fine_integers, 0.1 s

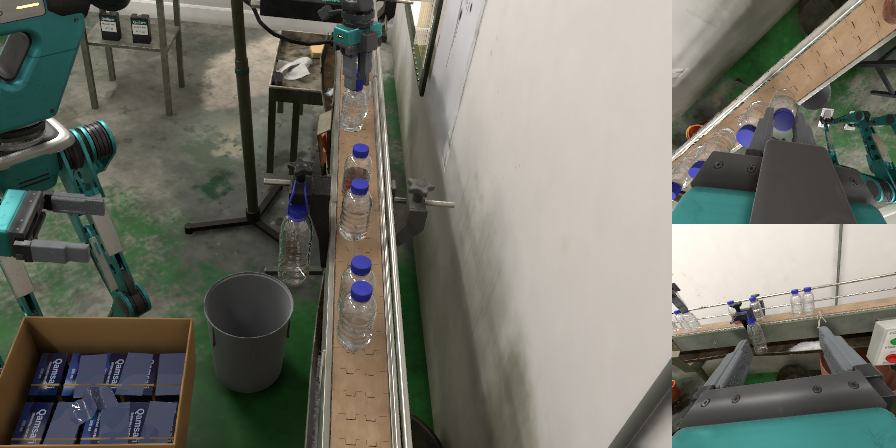R 471 -64 906, 63 77 -8, 77 -64 0, 94. L 360 612 900, 14 0 -99, -6 -100 -1, 29. Camera 1184 -328 1535, -51 57 -64, 69 72 10
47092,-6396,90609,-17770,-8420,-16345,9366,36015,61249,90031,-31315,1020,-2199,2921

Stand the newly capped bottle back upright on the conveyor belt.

47102,-6383,90592,-17774,-8421,-16341,9366,36130,61256,89933,-31335,1020,-2064,4221
